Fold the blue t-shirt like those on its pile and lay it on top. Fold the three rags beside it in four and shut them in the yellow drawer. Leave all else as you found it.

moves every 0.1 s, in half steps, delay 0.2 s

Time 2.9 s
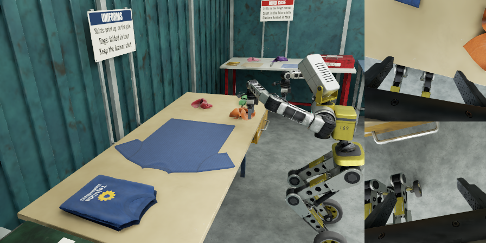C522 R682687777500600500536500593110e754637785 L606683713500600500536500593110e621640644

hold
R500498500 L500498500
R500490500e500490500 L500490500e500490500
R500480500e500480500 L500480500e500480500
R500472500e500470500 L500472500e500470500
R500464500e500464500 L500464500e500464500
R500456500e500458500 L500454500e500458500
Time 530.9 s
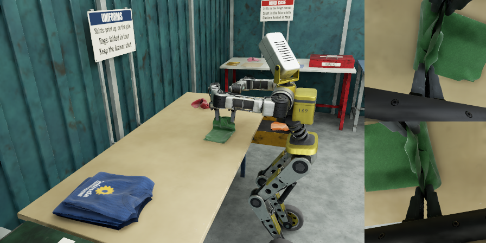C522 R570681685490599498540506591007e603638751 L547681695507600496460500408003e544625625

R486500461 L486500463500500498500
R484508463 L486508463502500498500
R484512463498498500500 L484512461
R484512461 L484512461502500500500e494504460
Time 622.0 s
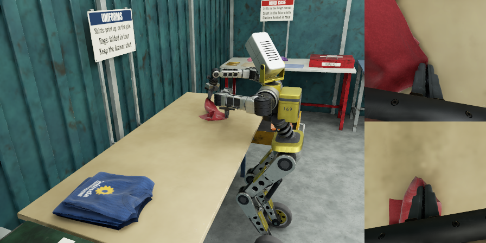C522 R543676798477596517578507562002e627629786 L571700755500596529597506477002e551637670

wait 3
R498492496496506502500 L491486493502500502500
R497482490493512507500 L484466485504504504500
R499476488493514507500 L482452484504506504500
R501476488493512507500 L484450485505506506500
R499478488493512507500 L486450485505504506500
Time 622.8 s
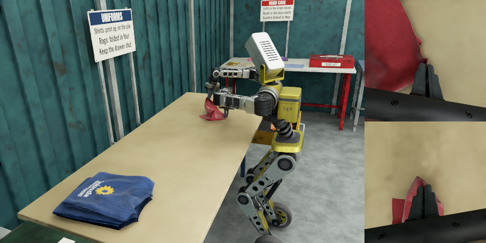C522 R542674797475596516581512557002e628629787 L569695753499595531597509476002e546634667

R499476488491514507500 L484450481507504505500
R498474484491514509500 L477452474505504506500
R498472480491512509500 L473456467503504506500
R498472478491510507500 L470458465503504508500e472466461
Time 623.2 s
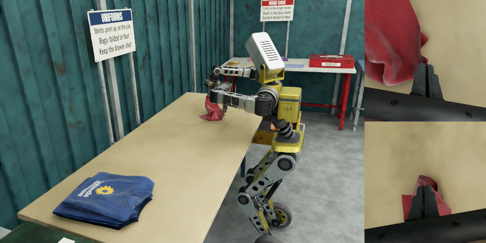C522 R542668794472595512586519548002e629628787 L565684749496594535595514473002e541628661

R498470480491510507500 L470458463505504508500
R498470480491512507500 L470460463505502508500
R498470478491512507500e504486500 L470458463503502508500
R498472478491510509500 L470458465503502508500
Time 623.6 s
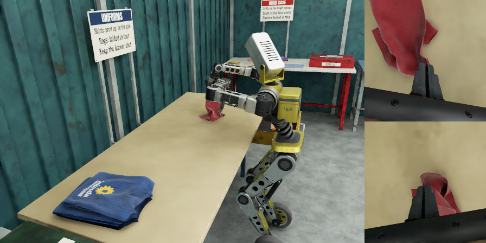C522 R542662790467594509588527539002e630627787 L559675741492592538594520471002e535622652

R498472480491510509500 L470458463503502508500
R498470480491512507500 L470458463503504508500
R498470480491512507500 L468458463505504508500
R498470478491510507500 L468458463505502508500e487472455
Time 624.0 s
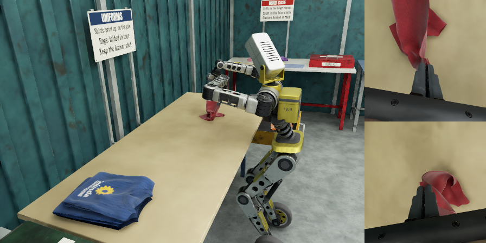C522 R541656785462592505589535530002e631625787 L553666733488591541592526470002e531617643

R498470480491510507500 L470458463503502508500
R498472480491512509500 L470456465503504508500
R498472478491512509500 L468458465503504508500
R497470474491510507500 L468462465503502508500
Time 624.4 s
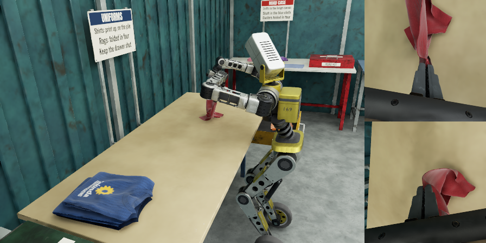C522 R541649781458591502589541520002e632623787 L546656725484588544590532469002e528612633

R497472470490508505500 L469466467503502508500
R495474468491508507500 L469468467503502508500
R495472468489508507500 L469468467503502508500
R495472468489508507500 L469468467503504510500
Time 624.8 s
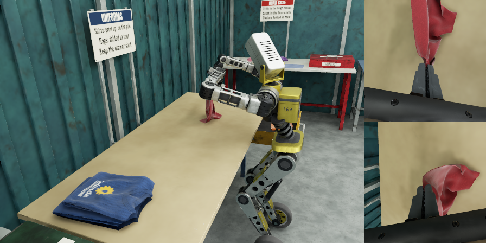C522 R540643775453588499588547511002e632622787 L539648718480586546587538468002e526609623

R495472466490508505500 L467466469503504510500
R495472466490510505500 L467466469503502508500
R495472468491510507500 L469468467503502508500
R495472468491508507500 L469468467505502508500
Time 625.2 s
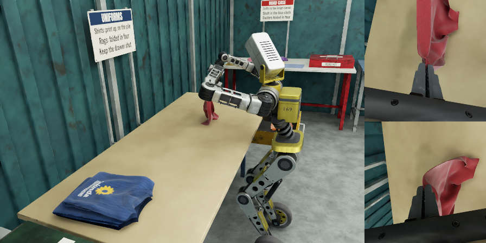C522 R539637768449586496586551501002e630620786 L532641711475584549584544467002e526608615

R495472468491508507500 L469468467505502508500e504494457
R495472468491508507500 L467468467503502508500e506492459
R495472468491508507500 L469466467503504508500e506494461
R495472468489508507500 L469466467503504508500
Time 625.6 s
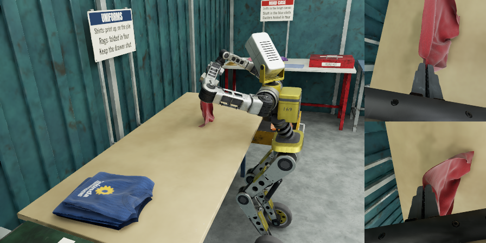C522 R538631761444583494583556492002e629619786 L525634704472581552580549467002e527607606

R495472468489508507500 L467468467503502508500
R492474465490508505500 L466470465503500506500
R488476461490510503500 L466472461502500504500
R486478459488510503500e483482492 L466472459502500504500
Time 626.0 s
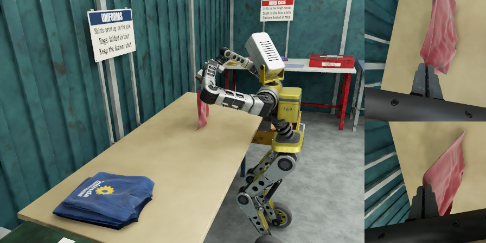C522 R537625754439579491579559483002e626617785 L518627696468578554577554466002e528607598

R486478461488510505500 L466474459501500506500
R488478463488510505500 L466472461501500506500
R488478463488508505500 L468474463502500504500
R492486477 L480486476
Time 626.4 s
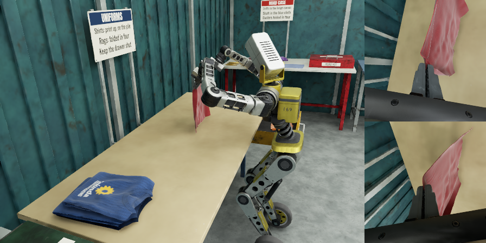C522 R534620745437577489576559472002e622613783 L511621688466576555575557467002e529608591

R497494492498502500500
hold
hold
hold
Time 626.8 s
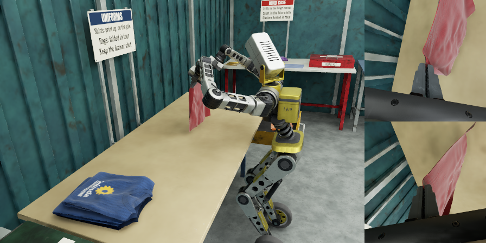C522 R532618741435575488574559467002e620612782 L507618684465575556574559468002e530609588

hold
hold
hold
hold
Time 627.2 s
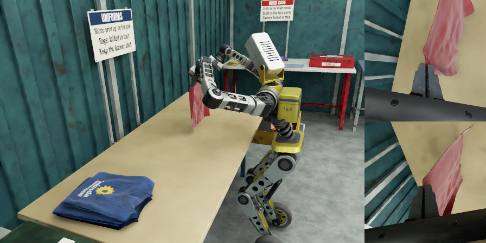C522 R532618741435575488574559467002e620612782 L507618684465575556574559468002e530609588

hold
hold
hold
hold
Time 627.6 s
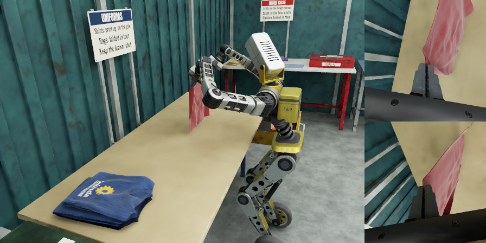C522 R532618741435575488574559467002e620612782 L507618684465575556574559468002e530609588

hold
hold
hold
hold
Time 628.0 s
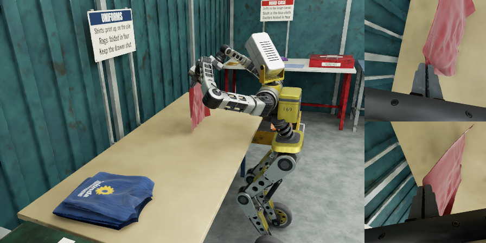C522 R532618741435575488574559467002e620612782 L507618684465575556574559468002e530609588

hold
hold
hold
hold
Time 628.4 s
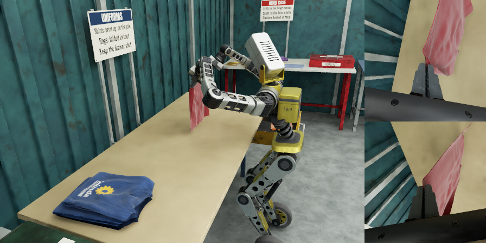C522 R532618741435575488574559467002e620612782 L507618684465575556574559468002e530609588

hold
hold
hold
hold
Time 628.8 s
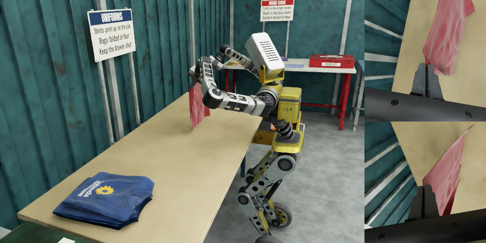C522 R532618741435575488574559467002e620612782 L507618684465575556574559468002e530609588

hold
hold
hold
hold
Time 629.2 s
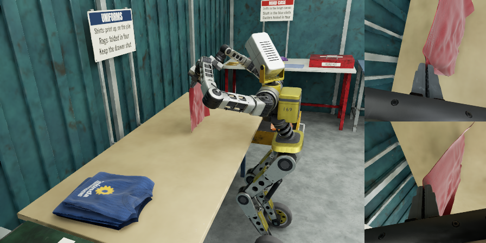C522 R532618741435575488574559467002e620612782 L507618684465575556574559468002e530609588

hold
R504518500500502498500 L502516498498500500500
R508536499502502496500 L505532493496498498500
R510546501501502494500 L507540493494498499500e501506490
R512544499499502494500 L507540493494498499500e501504492
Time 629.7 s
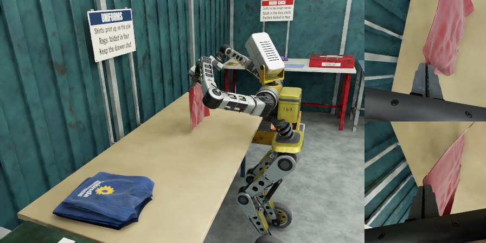C522 R533620741436576489574558467002e621614783 L508621683465576555575558467002e530610588

R518542496499502492500 L513540491493498495500
R521540494497502490500 L519540488495498490500
R523538492497502488500 L523538488495500488500
R525538491495500488500 L525538487495500488500
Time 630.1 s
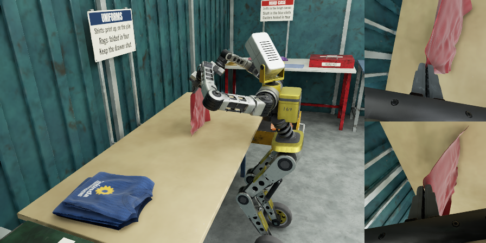C522 R536629740440579489577554466002e623617784 L510629682467579552577554466002e530612586

R527536491495500488500 L527536487495500488500
R529530489495500486500 L529532485493500489500
R531528487495500486500 L531528485493500487500
R533530489495502486500 L531528485493498487500
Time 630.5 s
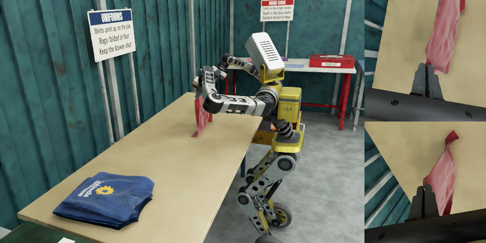C522 R541637738446583486581547464002e625619785 L516637680474583549581547464002e530615584

R533530489495502486500 L531530485493500487500
R533530487494500484500 L531530485495500486500
R533530487494500484500 L531530485495500486500
R531530489495500486500 L531530485493500487500
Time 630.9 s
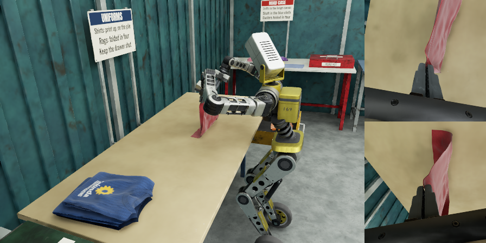C522 R548644735454587482585537462002e627621786 L522643677482587545585537462002e530617582

R531530489495500486500 L531528485493500487500e503502492
R533528487494500484500 L531528485493500487500
R537526486494500482500e508500501 L534526483492500485500
R539526486494500482500e510498501 L536524482492500483500
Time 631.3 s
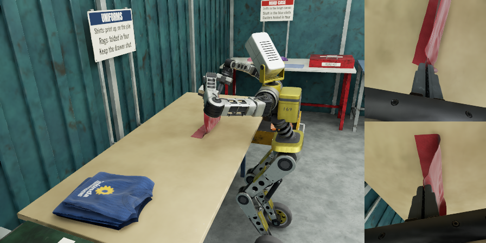C522 R555650732463590478588527461002e629623786 L529650674491591541588527461002e531618581

R541524484494500482500 L538524482492500483500
R541522484494500482500 L538524480492500483500
R541522484492500481500 L540524480490500483500
R541524484492500481500 L540522482490500483500
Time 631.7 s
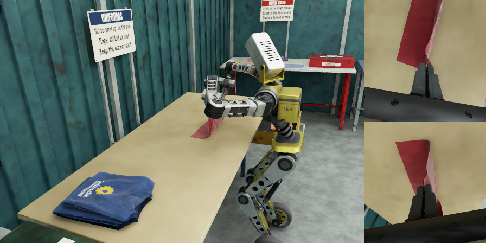C522 R563655729474593474590514460002e632624787 L537655670502593537590514460002e531620579

R541524484492500481500 L538522482490500483500
R541522484494500482500 L538524480492500483500
R541522484494500482500 L538524480492500483500
R539520484492500483500 L538520482492500483500
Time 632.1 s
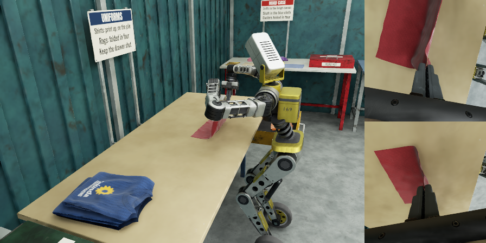C522 R571660725486594468591500459002e633626787 L545660666513594531591501459002e531622578

R523514492495500488500 L523512490495500488500
hold
hold
L500500498498500500500
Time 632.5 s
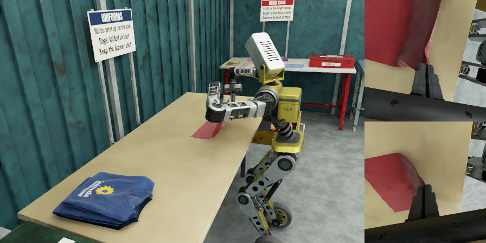C522 R577664722494593464591490460002e634627787 L551664664522593528591490460002e531624577

hold
hold
hold
hold
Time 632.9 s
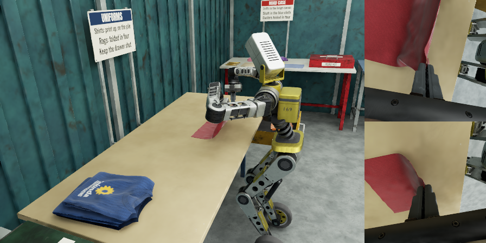C522 R577664722494593464591490460002e634627787 L551664663522594527591490460002e531624578

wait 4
R489502507502500498500 L484502506498500500500
R477506514504500496500 L471506513e493496515
R470508519 L466510517496502500500e490496519
R470506519502500496500 L468508517
R472506517502500496500 L467508515496502500500
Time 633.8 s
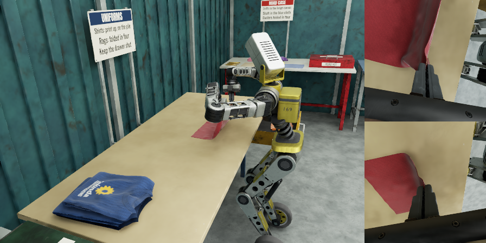C522 R573665724496594465591489459002e631627787 L547665666523594526591489460002e530624580

R472508517504500498500 L465508516496502500500
R470508517504502498500 L465508516496502500500
R470508519504502496500 L467508515
R470512517504500496500 L467512515496502500500
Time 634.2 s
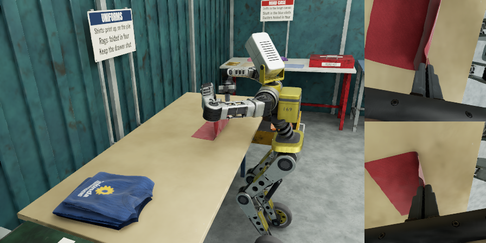C522 R567667728498594466590488459002e627628786 L540667669523594524590488458002e528625585

R470516517504500496500 L465516516496502500500
R472518519504500496500 L465518516494502501500
R472520519504500496500 L465518516
R470520519504500496500 L465518516496502500500
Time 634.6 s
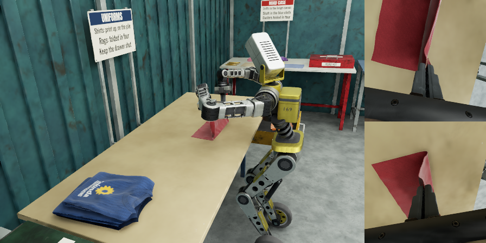C522 R561670731500595468590486458002e622629785 L533670673524595521590487458002e526626590

R470518517504502496500 L465520516494502501500e493498527
R470518519504502496500e475496490 L465520516
R472520519504500496500 L465518516496502500500
R474522517504500496500 L471522513494502501500
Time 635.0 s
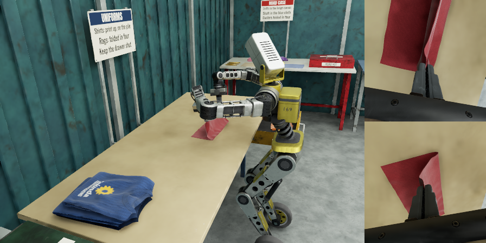C522 R554674735503595470589483457002e617629783 L527674677524595518589486457002e524626595

R479526514504500496500 L475526511
R481526514504500496500 L475528511496500500500
R481526512504500496500 L475528511496502500500
R479528514504500496500 L477528508494502501500
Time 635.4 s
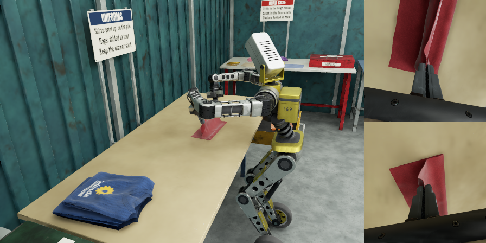C522 R549679737506596471588482457002e612631782 L521679680525596516589484457002e523628601

R479528514504500496500 L477526508494502501500
R481528514 L477528508
R481528514504500496500 L477528508496502500500
R483530512506500495500 L479530508494500501500
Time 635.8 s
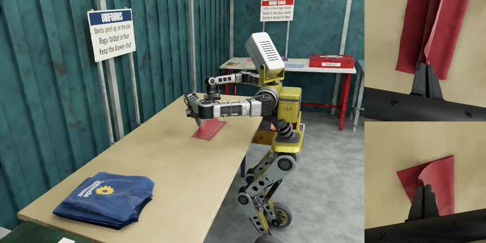C522 R545685740508596472588480457002e608633780 L517685682525596513588483456002e523631606

R487532509 L482532506494500501500
R489534509504500498500 L484534504494502501500
R489534509504500496500 L486534503
R489534509 L484534502496500500500
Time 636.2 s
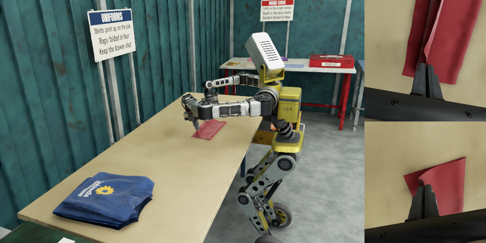C522 R542691741510596474587479456002e605636778 L513692684526596509588481456002e522634611

R491532509504500498500 L486532501496500500500
R495520507 L490520501
R499508506
hold
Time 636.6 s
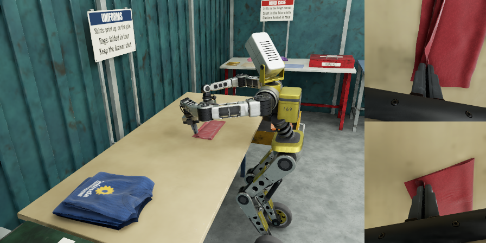C522 R540697742512596476587478456002e602638776 L511698685526596508587480456002e523637613

hold
R493500507502498498500 L496500496496498500500
R485500512504496498500 L496500496494498503500
R481500512504496498500 L494498499494498503500
R483498514504494500500 L494498499494496503500
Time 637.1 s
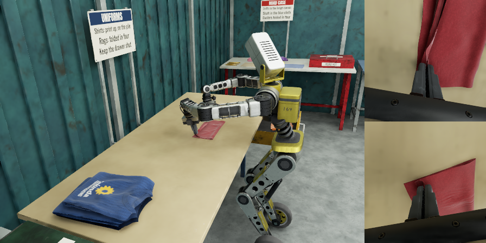C522 R539698743512596476588478457002e601638775 L511698685526596507588480457002e523637614

R481498514504494500500 L494498497494496503500
R481498512504496500500 L496498496494496501500
R489500509 L496500496494498501500
hold
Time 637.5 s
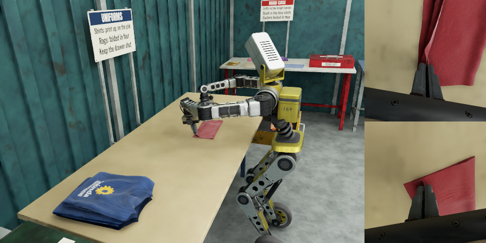C522 R535697744513597478589479460002e597638772 L511697685524597505589480459002e523636615

hold
hold
R497500508502498498510 L492502497498498500510
R491502511504498498516 L486502497500498500516
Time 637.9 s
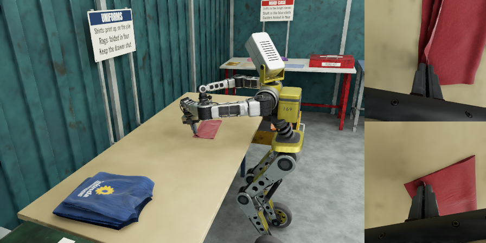C522 R534697745513597479589479460002e597638772 L510697685525597504589479460002e523636616

R489502507 L486502499
R490502505 L488502499
R489500507 L485500495e499492506
R485500510500500500504 L481500490498500500504
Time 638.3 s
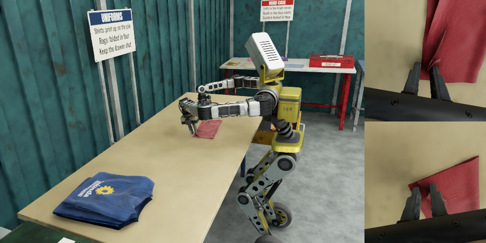C522 R532698746514597480589479461018e595638770 L508698685525597504590479461018e523637616

R483500510 L479500486
R483500510 L479500486
R485500510 L479498490
R487498507 L481498494
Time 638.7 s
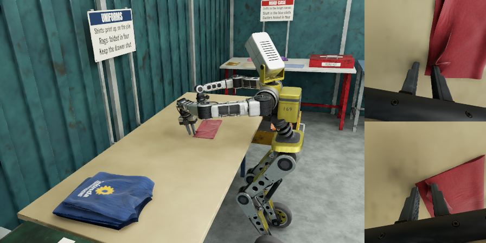C522 R529698749514597480589479461022e592638768 L504698682525597503590479461022e523636616

R489496507 L481498494
R489496507 L481498494
R487498509 L481496494
R489496507500500502503 L483496494
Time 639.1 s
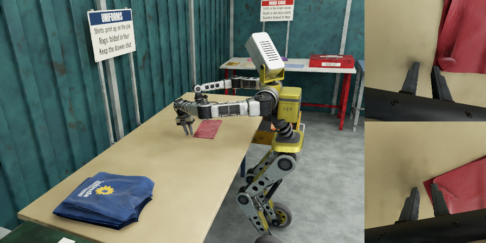C522 R526697750515597480589479461022e590638766 L500698681525597503590479461022e523636617

R492488499 L487488495
R495480494 L494478497500500502504
R495476490e494480497 L496474496
R497474490500500500503 L495476494500500500500
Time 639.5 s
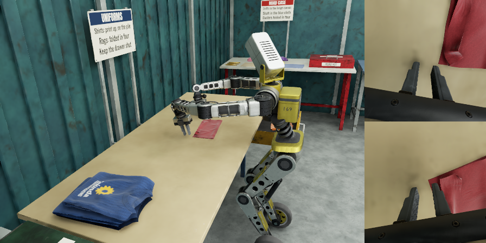C522 R524696751514597480590479461025e588637764 L496696680524597504590479461025e523634617

R497474490 L495476494
R497474492 L496474496500500500504
R497476490 L496474496
R497478490 L494476497
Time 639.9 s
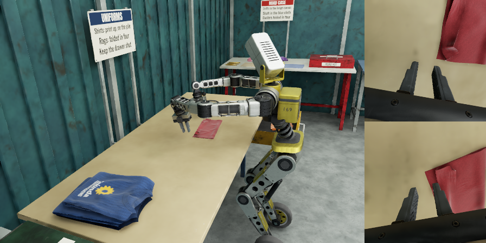C522 R523690749514597480590479461028e588633764 L496690679524597504590479461030e522632617

R497486494 L496486496
R498494498500500498503 L500496500
R500500500
hold
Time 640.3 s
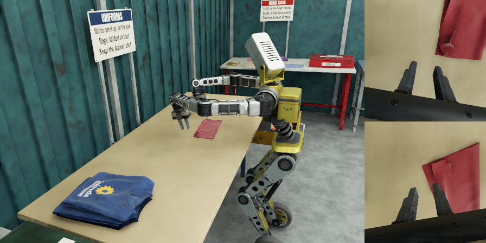C522 R523686748514597480590479461028e587632763 L495686678524597504590479461030e522631617

L500500500
hold
hold
R500502502498486504500 L502502500500494500500e498494496
R502502502499470506500 L506502501498486500500
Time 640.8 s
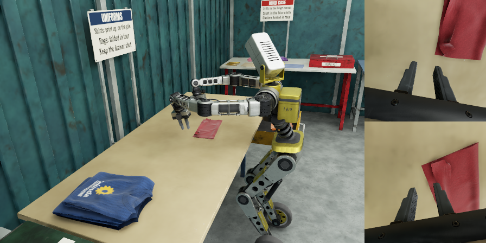C522 R523686747514597480589479461031e587632763 L495686678524597504590479461030e522631617

R504502502499464506500 L506502501498484502500
R504504502499464506500 L506504501498484502500
R502504502497464506500 L506504499498484502500
R502502502497464506500 L506502499498484502500
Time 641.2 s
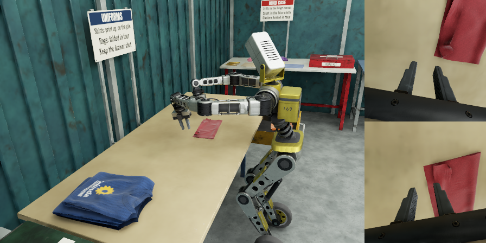C522 R523687748514597482596482480031e587632764 L496687678523597505593480469030e522630615

R502502504499464506500 L506502499496484502500
R502502504499464506500 L506502501496484500500
R502504502498464504500 L506502501498484500500
R504504502498464504500 L506504501498484502500
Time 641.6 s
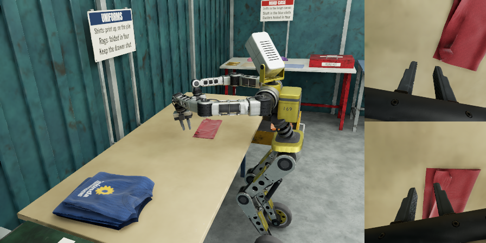C522 R524687748514598484599487507031e588632764 L497687678521598505596481482030e522630613

R504502502499464506500 L506504499498484502500
R502502504497464506500 L508502499498484502500
R502502502497464506500 L506502501498484502500
R502502502499466506503 L506502501498484500503
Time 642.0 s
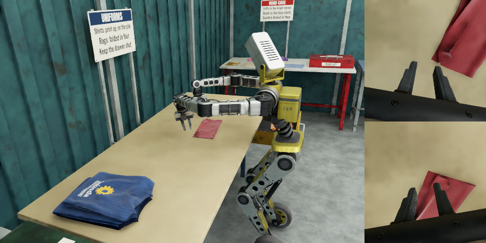C522 R525688749514598487594491534031e589633765 L499688678519598506598482494030e522630611

R502502502499466506500 L506502499498484500500
R502504502499464506500e502502504 L506504499498486502500e500492496
R502504502497464506500 L506504499496486502500
R502502504497464506500e503494506 L506502501496484502500
